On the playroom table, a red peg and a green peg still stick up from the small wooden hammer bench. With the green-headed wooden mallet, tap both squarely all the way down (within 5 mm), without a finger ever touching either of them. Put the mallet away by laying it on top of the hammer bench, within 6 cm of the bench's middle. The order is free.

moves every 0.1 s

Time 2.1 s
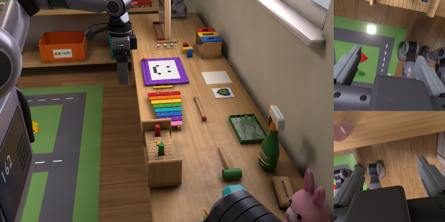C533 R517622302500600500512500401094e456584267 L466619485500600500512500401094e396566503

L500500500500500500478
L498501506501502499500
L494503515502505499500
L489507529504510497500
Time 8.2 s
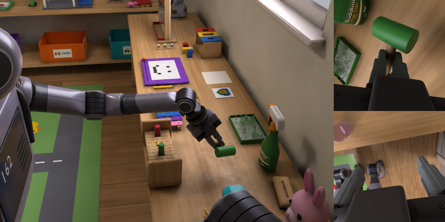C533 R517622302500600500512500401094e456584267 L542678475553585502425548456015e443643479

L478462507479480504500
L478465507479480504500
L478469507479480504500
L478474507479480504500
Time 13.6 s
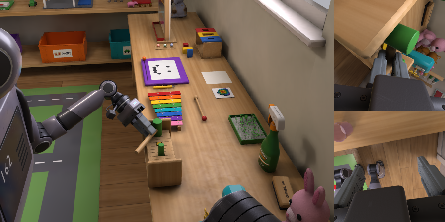C533 R517622302500600500512500401094e456584267 L487679490569558457552419474015e392673477

L500456497500501501500
L500466491500504500500
L501481478500510499500
L501490466500514499500
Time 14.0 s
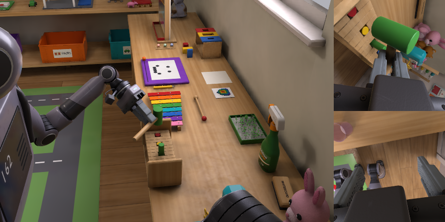C533 R517622302500600500512500401094e456584267 L487665486566559453551419470015e396669482

L501495460500516499500e512501496
L501497460500517500500
L501498466500515500500
L500498474500511500500
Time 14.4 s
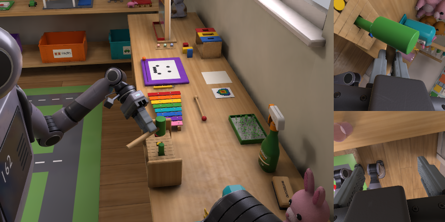C533 R517622302500600500512500401094e456584267 L488663470554559439542419459015e401669481

L500499486499506500500
L500500495
hold
hold
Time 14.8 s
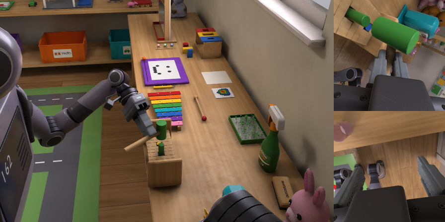C533 R517622302500600500512500401094e456584267 L488663466550558436540419458015e402669480

L500499500499500499500
L500503500497501498500
L500523499
L500541500
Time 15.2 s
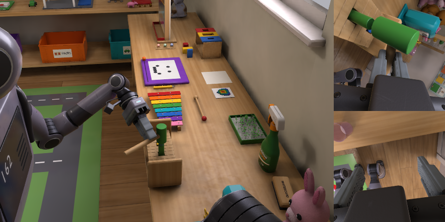C533 R517622302500600500512500401094e456584267 L488669466550556434538417459015e401671479

L499533500
L499513500
L499490501
L499478501
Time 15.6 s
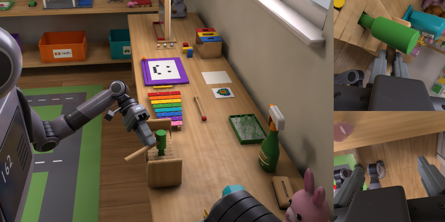C533 R517622302500600500512500401094e456584267 L488671466551556434538417460015e399672477

L500498500
L500531499
L500533499
L499513500
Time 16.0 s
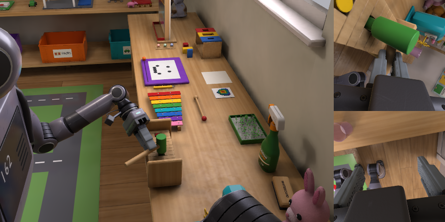C533 R517622302500600500512500401094e456584267 L488677466552555434537416459015e397673476

L500490501e506499501
L500479501
L500498500
L499530500
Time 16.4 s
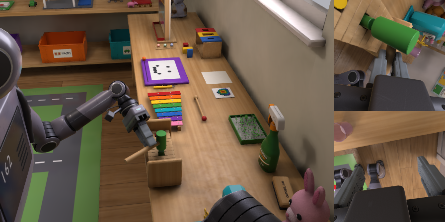C533 R517622302500600500512500401094e456584267 L487676466550556434539417459015e399672477

L500533499
L500512500
L500485500
L500464501
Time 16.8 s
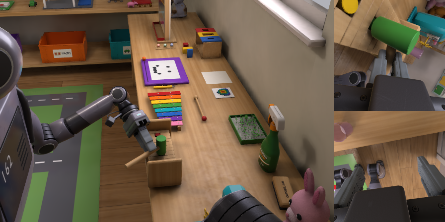C533 R517622302500600500512500401094e456584267 L488676466551556434539417460015e397673475

L500455500
L500464500
L500481500
hold
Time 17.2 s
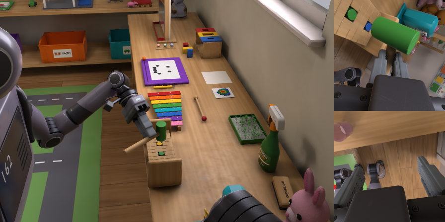C533 R517622302500600500512500401094e456584267 L487664466550556434539417459015e401670480

L500499500
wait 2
L500500501503503499500
L500499501507506498500
L499499502513511496500
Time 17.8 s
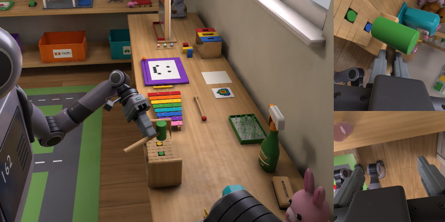C533 R517622302500600500512500401094e456584267 L488664467549558435536419454015e402669481

L499499502517515495500
L499498503519517495500e506481523
L499499504520518494500
L499500504520519494500
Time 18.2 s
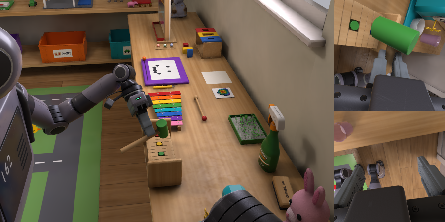C533 R517622302500600500512500401094e456584267 L487663468539571442516432428015e405662489

L500500504520519494500
L500501505520518494500e505482517
L500501505520518494500e501478520
L500502505520518494500e501479517
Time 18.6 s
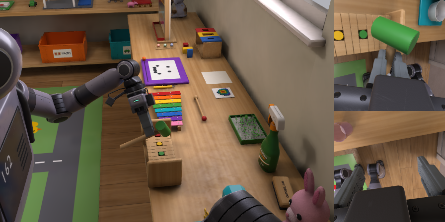C533 R517622302500600500512500401094e456584267 L487664470532584455489456411015e407655496

L500502505519518494500
L500503505519518494500
L501503505520518494500
L501502506521518494500
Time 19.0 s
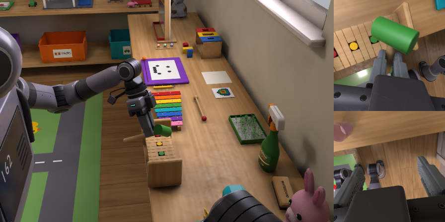C533 R517622302500600500512500401094e456584267 L487665472530591473462485409015e409649500

L501502505520518494500
L502502505520518494500
L502503505519518494500
L502503505520518494500
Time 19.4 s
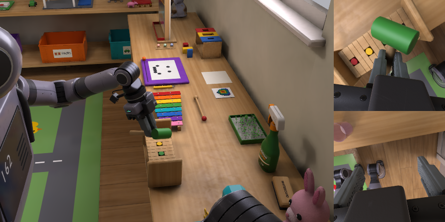C533 R517622302500600500512500401094e456584267 L488666474533594492439515422015e409646502

L502503505520518494500
L503503505520518494500
L503504505520518494500
L502504504519518494500
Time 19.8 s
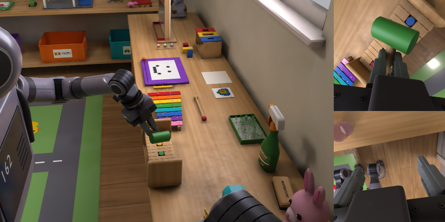C533 R517622302500600500512500401094e456584267 L489668476541591510424540448015e407643504

L502504504518517495500
L502503503514513496500
L502502502510509497500
hold
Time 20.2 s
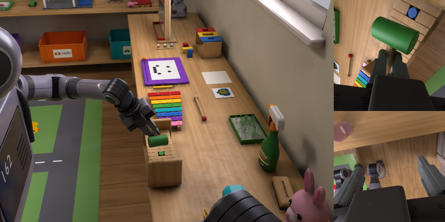C533 R517622302500600500512500401094e456584267 L490669477550585519419553474015e405641506

hold
L500500500500500500500
hold
L500501500
L500508500
L501517499
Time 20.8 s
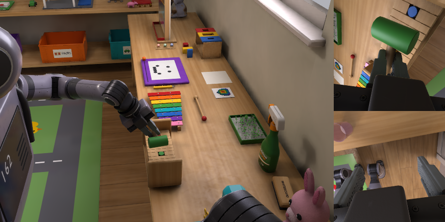C533 R517622302500600500512500401094e456584267 L490670478550584520419554476015e404641506

L501527499500499499500
L500532499
L500528499
L500518500
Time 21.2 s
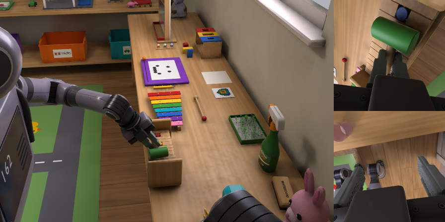C533 R517622302500600500512500401094e456584267 L490682477551584520420555475015e402645504

L500508500
hold
hold
L500500500500500500510
L500500500501500500507
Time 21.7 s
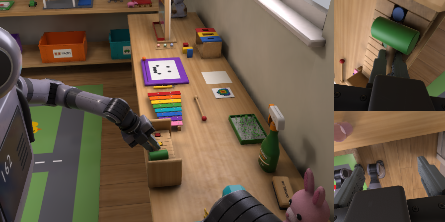C533 R517622302500600500512500401094e456584267 L491684477551584520420555475015e402646504

hold
hold
L499500500
L496494498
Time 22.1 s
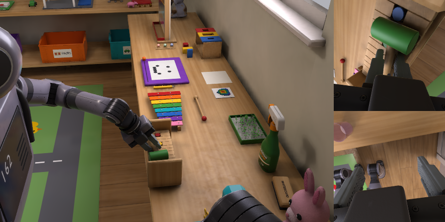C533 R517622302500600500512500401094e456584267 L490684477551584521420555475022e402646504

L492485497500500500540
L488472495500500500540
L486462494499500500540
L488456495500500500540
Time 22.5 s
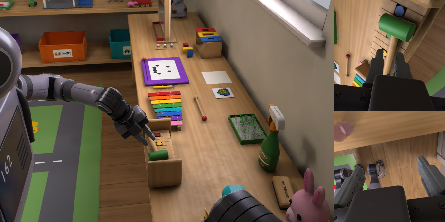C533 R517622302500600500512500401094e456584267 L485671475551584521420555475024e401642506

L491456497500500500540
L495466498500500501540
L497477499500500501533
L499488500
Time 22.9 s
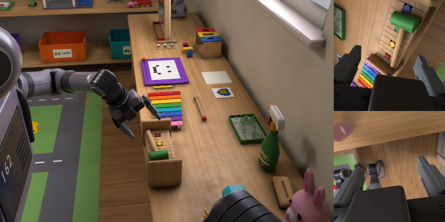C533 R517622302500600500512500401094e456584267 L483659474550584521420554475094e404638508

hold
hold
hold
hold
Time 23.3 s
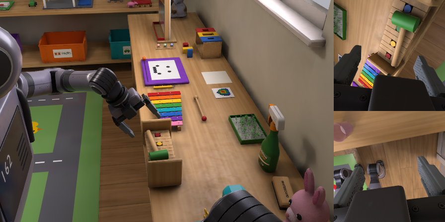C533 R517622302500600500512500401094e456584267 L483658474550584521420554475094e405637508

hold
hold
hold
hold
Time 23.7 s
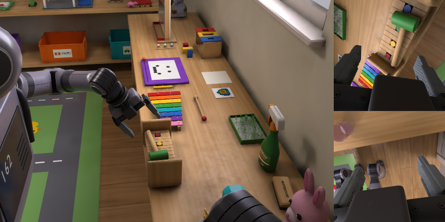C533 R517622302500600500512500401094e456584267 L483658474550584521420554475094e405637508

done
